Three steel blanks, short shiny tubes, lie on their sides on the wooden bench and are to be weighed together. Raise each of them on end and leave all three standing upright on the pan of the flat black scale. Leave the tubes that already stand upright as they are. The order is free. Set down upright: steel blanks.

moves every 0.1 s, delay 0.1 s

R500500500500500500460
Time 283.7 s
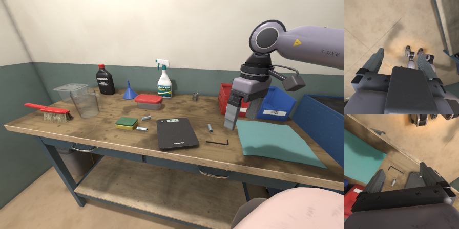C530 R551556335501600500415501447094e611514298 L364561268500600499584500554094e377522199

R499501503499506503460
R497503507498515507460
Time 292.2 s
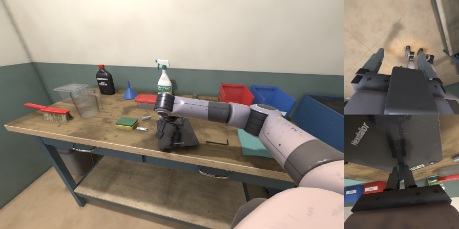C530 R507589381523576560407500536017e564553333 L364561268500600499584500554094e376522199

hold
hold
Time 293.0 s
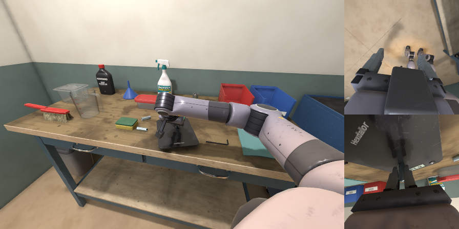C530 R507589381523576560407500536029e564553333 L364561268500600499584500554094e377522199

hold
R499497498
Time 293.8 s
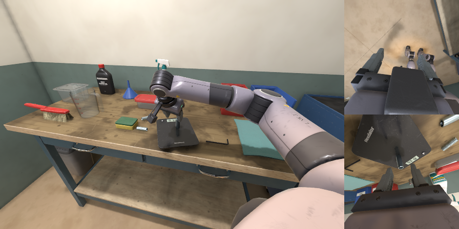C530 R500574375516586548416486552048e561541334 L364561268500600499584500554094e377522199

R469499503485524528500
R467501504484524528500
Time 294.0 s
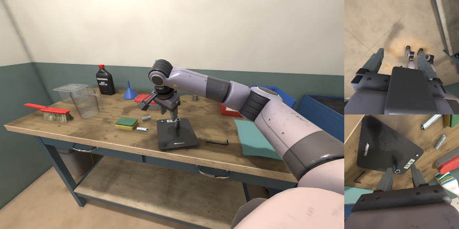C530 R494573376504593536431477568048e557541334 L364561268500600499584500554094e376522199

R466501505485523528500
R467502506485523528500
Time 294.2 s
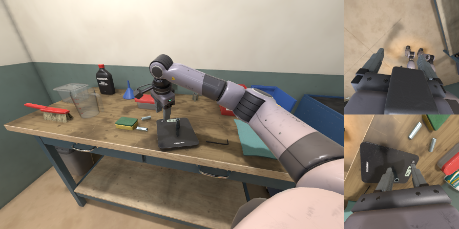C530 R486574377490596526450473582048e554543334 L364561268500600499584500554094e377522199

R467503507485524528500
R466505507486524528500
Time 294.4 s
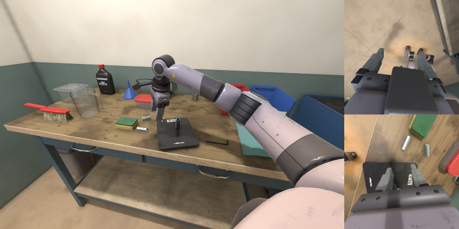C530 R481574378478596519466474590048e553544334 L364561268500600499584500554094e376522199

R467508507486523528500
R469511508486522527500
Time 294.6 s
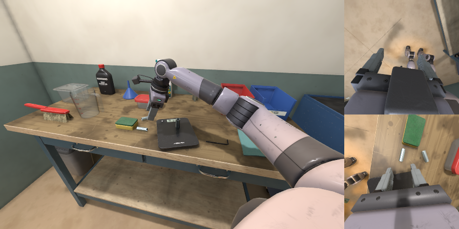C530 R474575379462591515488479597048e552547334 L364561268500600499584500554094e377522199

R473516508488520524500
R478520506490517520500
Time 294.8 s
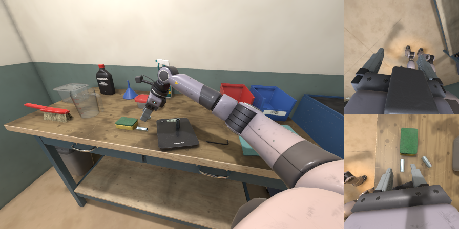C530 R466579381444582514511491599048e552555333 L364561268500600499584500554094e376522199

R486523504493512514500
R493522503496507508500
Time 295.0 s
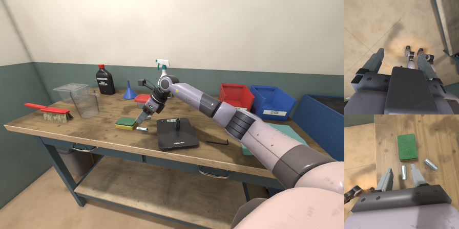C530 R463583382438577515520497598048e553558333 L364561268500600499584500554094e376522199

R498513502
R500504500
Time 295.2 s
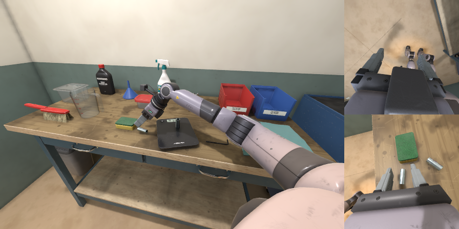C530 R462588383435574515524500597048e554562332 L364561268500600499584500554094e376522199

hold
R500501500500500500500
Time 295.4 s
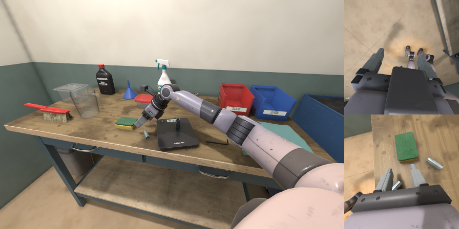C530 R462587383435574516523500597048e554562332 L364561268500600499584500554094e376522199

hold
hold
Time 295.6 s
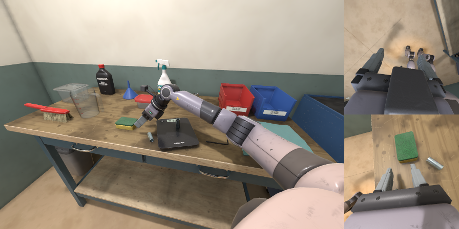C530 R462588383435574516524500597048e554562332 L364561268500600499584500554094e376522199

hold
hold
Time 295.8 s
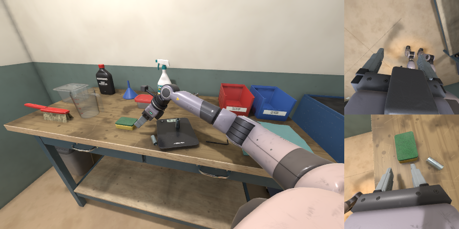C530 R462588383435574516524500597048e554562332 L364561268500600499584500554094e376522199

R503494494501494496518
R507489488501488491500
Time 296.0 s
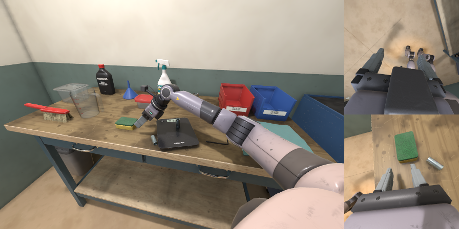C530 R462588382435575515523500597048e554562332 L364561268500600499584500554094e376522199

R512488480501482486500
R516490473502478482500
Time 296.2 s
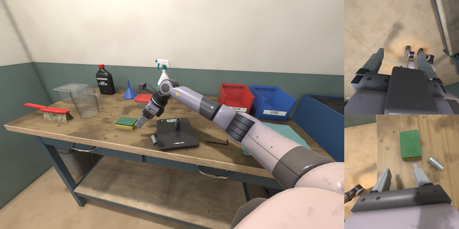C530 R465584378443582507508497600066e552558333 L364561268500600499584500554094e376522199

R519493468502477481500
R521496467502477481500
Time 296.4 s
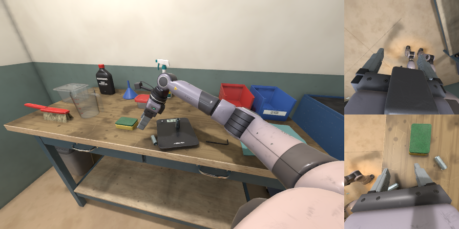C530 R468583373451587501495496600066e552556333 L364561268500600499584500554094e376522199

R520504471501479483500
R516511476501482485500
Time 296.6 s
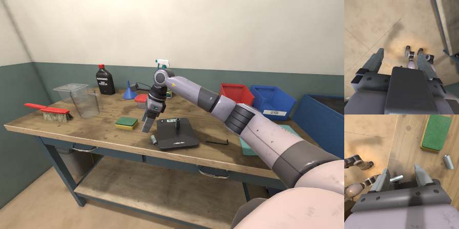C530 R473583365466594494474497597066e551552334 L364561268500600499584500554094e376522199

R511517484500487490500
R506518492500493494500
